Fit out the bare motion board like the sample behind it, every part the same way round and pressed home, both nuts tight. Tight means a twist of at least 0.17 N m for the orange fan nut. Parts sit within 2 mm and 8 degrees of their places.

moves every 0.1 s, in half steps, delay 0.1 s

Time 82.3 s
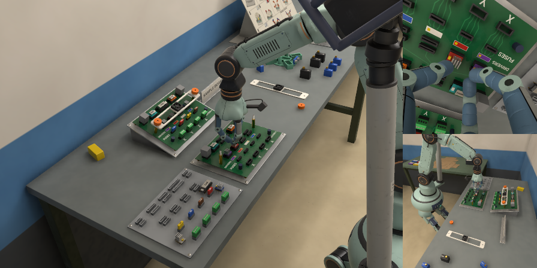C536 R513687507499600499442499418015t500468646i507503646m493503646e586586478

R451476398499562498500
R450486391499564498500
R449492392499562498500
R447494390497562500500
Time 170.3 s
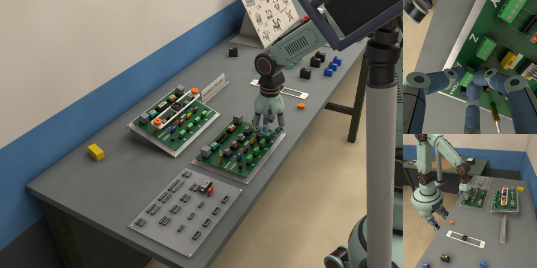C536 R543696524499600499416500554008t500484645i507508644m495508643e597582478

hold
hold
Rt500501500
R499488498
R497468497
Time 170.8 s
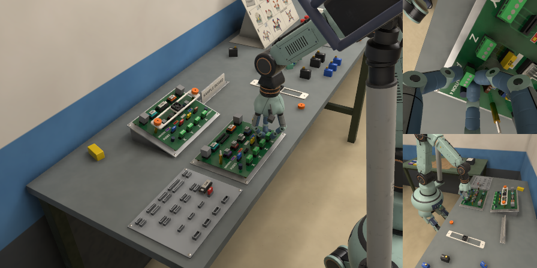C536 R543696524499600499416500554013t500482645i509510643m493510643e597582478

R484454484500498500500
R464452463500494500500t500499500i504501501m495501501
R441458442500490500500t500497501i507501502m492501503
R427470428500488503500i508501502m491501503
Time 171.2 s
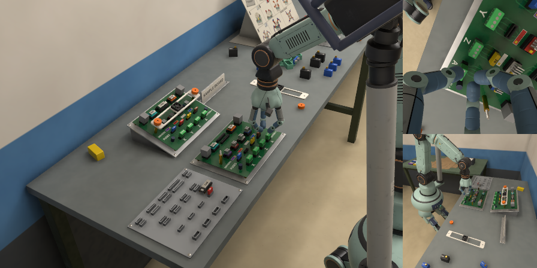C536 R539687520499600500415500552013t500483645i510510643m492510643e600581475

R422480422500486503500t500497501i506501502
R420488421500486503500t500498501m496500502
R416494419500486503500i502501501m497500501
R416498419500488503500
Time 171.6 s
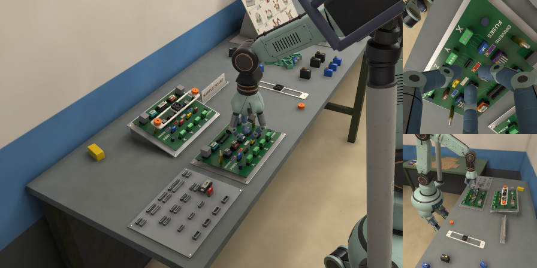C536 R522682504498600500410498544025t500479646i517511646m483511646e596582474

R419504419498488501500
R419510419500486503500
R422518422500486503500
R428526430500488503500
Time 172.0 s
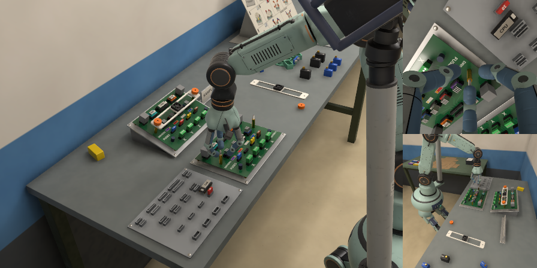C536 R504682486497600501406497535027t500478646i518511646m481511646e585585473

R442534447501490502500
R462542464
R482534481498496501500
R495516497
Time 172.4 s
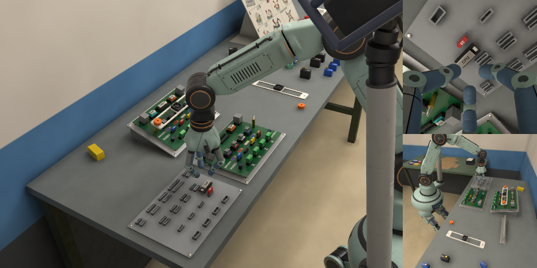C536 R491689474497600502404496528027t500478646i518511646m481511646e573591470

R500504500
hold
R500500500
Rt500489500i489493500m512493499
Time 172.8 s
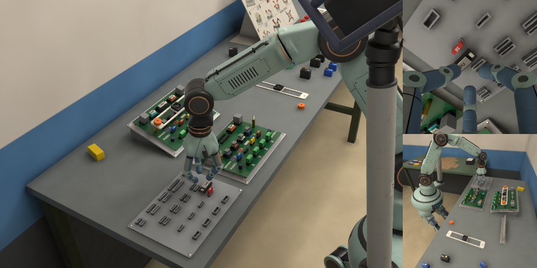C536 R491692473496600501404496527027t500478646i518511646m481511646e572591470

hold
Ri489493499m512493499
Rt500497500
hold
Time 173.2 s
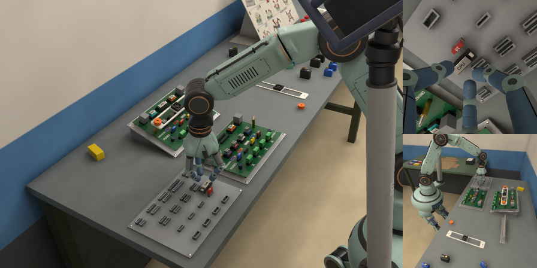C536 R491692473496600501404496527018t500468646i509505646m492505646e572591470

Ri498499499
hold
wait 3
R497516503498498501500
R497532505496496501500
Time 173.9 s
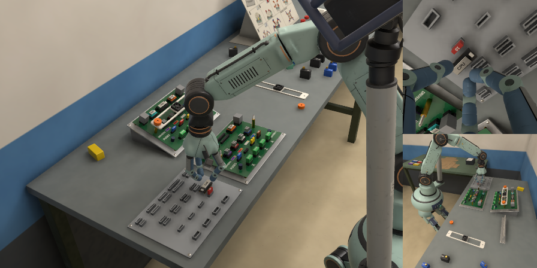C536 R491692473496600501404496527016t500468646i507504646m493503646e572591470

R497536505496498501500
R498528501
R499514498
hold
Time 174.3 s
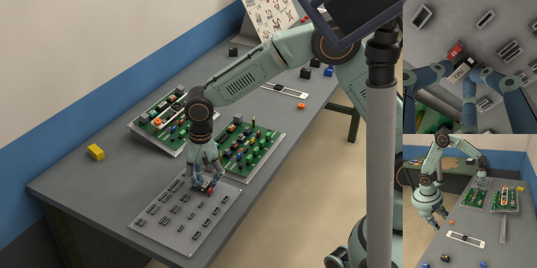C536 R490699474495600498403496525016t500468646i507504646m493503646e569593472

R500500500
hold
Rt500505500i497499500m503499500
hold
Rt500505500i496498500m503499500
Rt500505500
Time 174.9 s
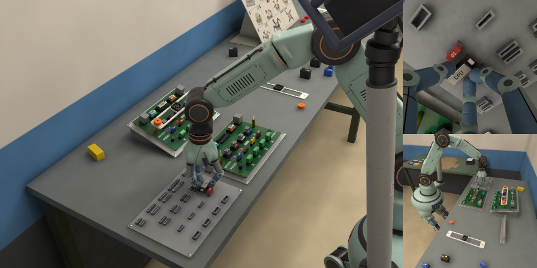C536 R490699474495600498403496525012t500472646i507504647m494503647e569593472

Rt500505500
Rt500505500
Rt500502499i495498497m505498497
Rt500507497i488494493m511494493
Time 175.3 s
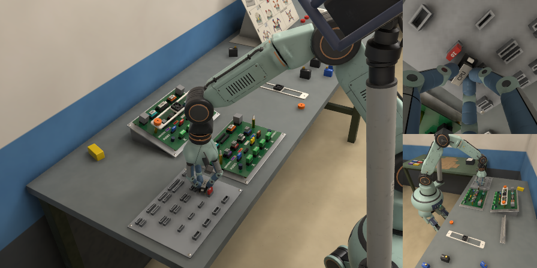C536 R490699474495600498403496525010t500476647i507503648m494503647e569593471

Rt500512495i482490488m518491488
Rt500514494i480489486m520490486
hold
hold
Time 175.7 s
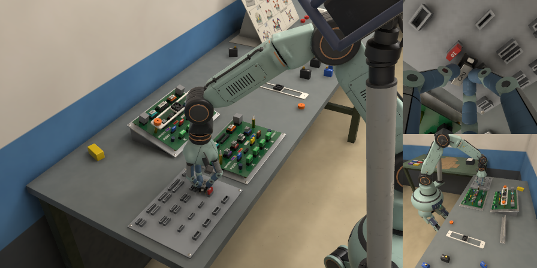C536 R490699474495600498403496525007t500478646i505503647m495503647e569593471

hold
hold
Rm519490487
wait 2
R500498500
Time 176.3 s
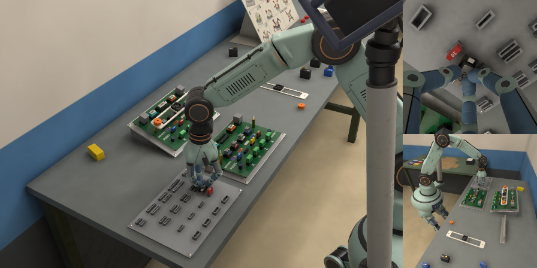C536 R490698474495600498403496525005t500479645i505502647m495502647e569593471

R500492500
R500484500
R500484500t500508497i483492489m517492489
R500488500t500504498i488495493m512495493
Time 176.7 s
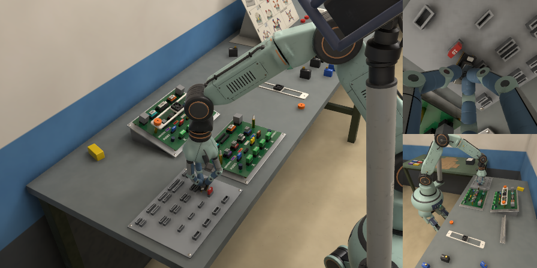C536 R490696474495600498403496525005t500480645i505501647m495501646e570593471

Rt500501500i491497496m508497496
hold
hold
R500506500t500503499m510497495
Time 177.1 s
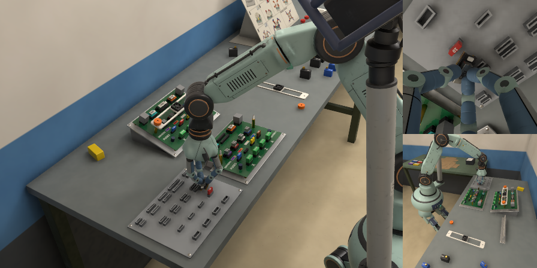C536 R490695474495600498403496525006t500479645i506501647m494500647e570592471

R500510500
R500510500
R500508500
R500506500
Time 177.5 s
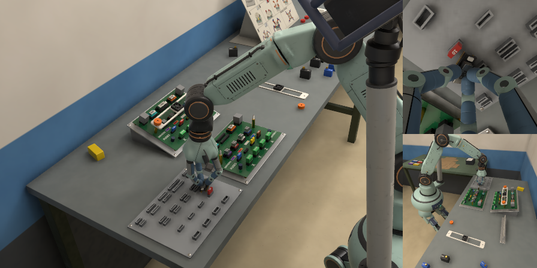C536 R490697474495600498403496525006t500479645i506501647m494500647e570593471

R500504500
hold
hold
Rt500494499i501503500m499503500
Rt500495498
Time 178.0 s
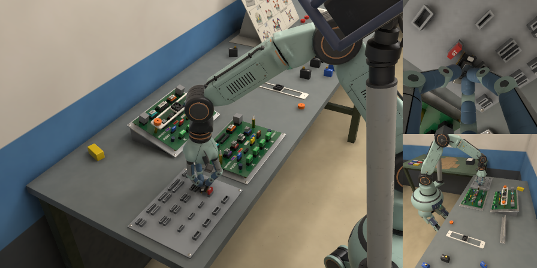C536 R490697474495600498403496525006t500479645i506501647m494500647e569593471

hold
R500502500t500492501i499501499m501501499
Rt500494502i498500498m502500498
Rt500495502
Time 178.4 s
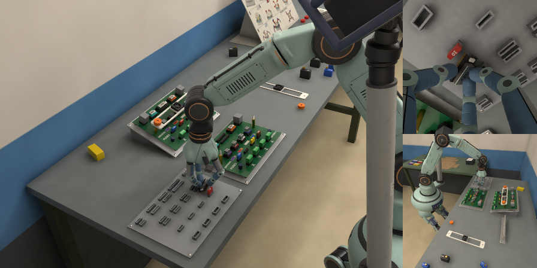C536 R490698474495600498403496525013t500473644i507504647m493503647e569593471

Rt500498502
hold
hold
hold
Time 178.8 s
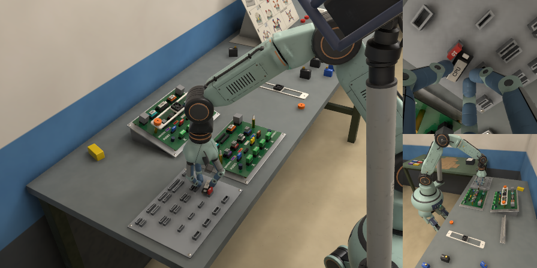C536 R490698474495600498403496525016t500468647i507504646m493503646e569593471

hold
R497478500499502496500
R494460502497506490500
R491470502496512480500
R491490502495514473500
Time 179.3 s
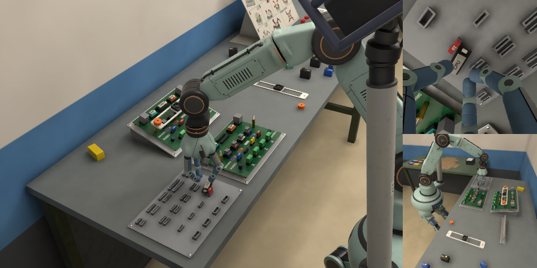C536 R489692474501600497404502529016t500468647i507504646m493503646e569593471

R493500501497510481500
hold
hold
R506494495499484508500
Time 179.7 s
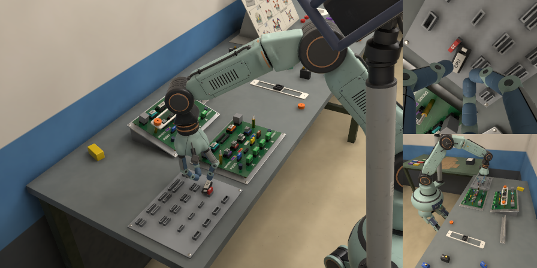C536 R489692474511599495407512534016t500468647i507504646m493503646e563598472

R509490492501468517500
R515496493504460520500
R513506494505460519500
R506508495505476512500
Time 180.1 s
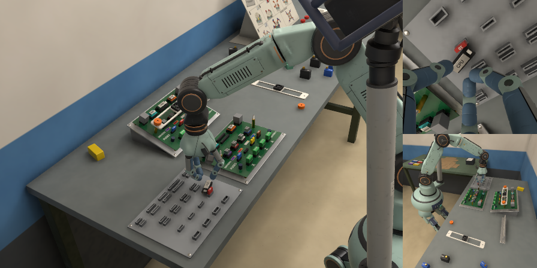C536 R491691473500600498401501512016t500468647i507504646m493503646e569593471

hold
hold
hold
R498516501498498501500
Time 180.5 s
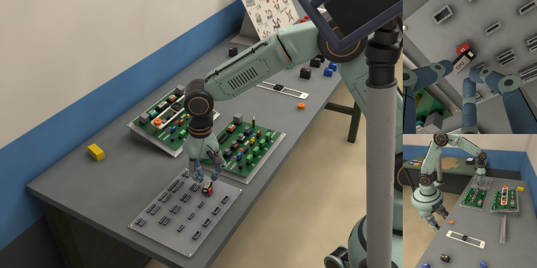C536 R491692472497600500400497505016t500468647i507504646m493503646e571591470

R498532501497498503500
R500534503
R500526500
R500514500
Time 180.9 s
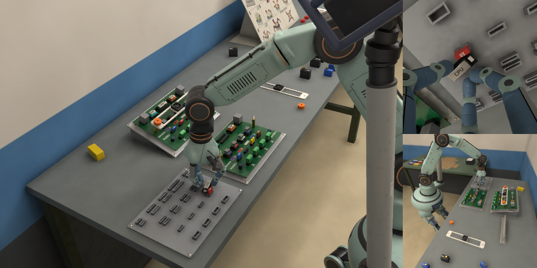C536 R491698473496600498400496504016t500468647i507504646m493503646e570592471

R500504500
hold
hold
Rt500506500i497498501m503499501
hold
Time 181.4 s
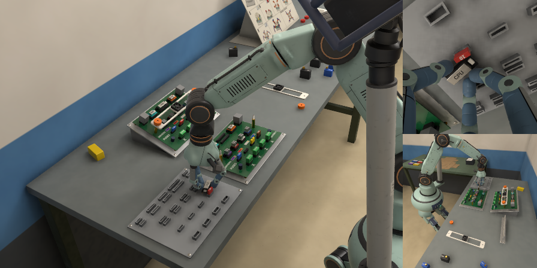C536 R491699473496600498400496504016t500468647i507504646m493503646e569593471

Rt500506500i496498500
hold
Rt500507498i490495494m509496495
Rt500508497i488493492m511495493
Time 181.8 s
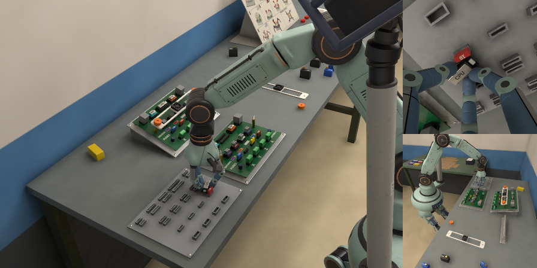C536 R491699473496600498400496504011t500473647i507503648m494502648e569593471

Rt500509496i486492491m513494492
Rt500509497i485492491m514494492
R500496500t500509497i484492491
R500490500t500510497i483491490m515493491
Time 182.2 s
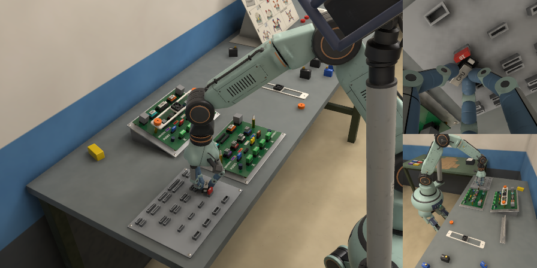C536 R491699473496600498400496504008t500476646i506503648m495501647e569593471

R500484500t500510496i482490488m516492489
R500482500t500511495i481489487m518491488
R500488500t500512495i480489486m519491487
Rt500513495i479488485m520490486
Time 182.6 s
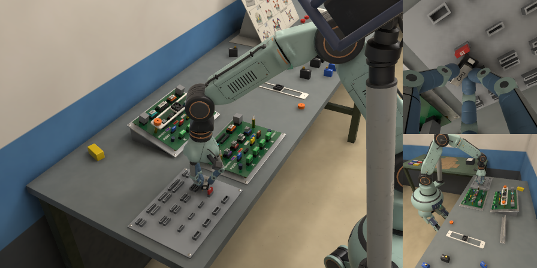C536 R491696473496600498400496504007t500477646i506503648m495501647e570592471

Ri478488485
hold
R500498500
R503482503500506500500
R503466510500516500500
